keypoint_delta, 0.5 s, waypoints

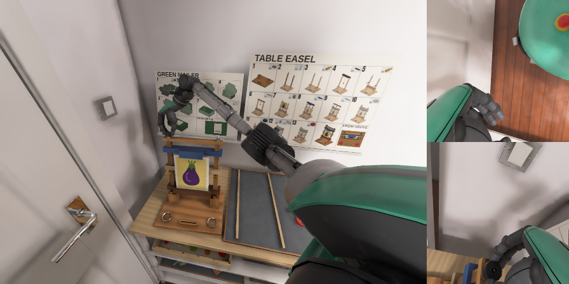R -186 287 535, -2 98 -20, -89 7 44, 20, tips 14 28 125, 24 64 126, 7 63 125, -11 43 56, -22 42 51. L -288 968 -306, 27 72 -64, 51 -67 -54, 25, tips 15 -27 124, 21 -67 126, 4 -66 125, -12 -68 122, -27 -70 109. Base. Head -36 31. Camera 1450, 1 53 85, 100 -1 0

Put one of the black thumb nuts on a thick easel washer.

R501500498461499496532503510t503521494i499488496m500492497r500500500l500500500 L500500500502497497498503502t500500500i500500499m500501500l500499500 B500500500 E500500
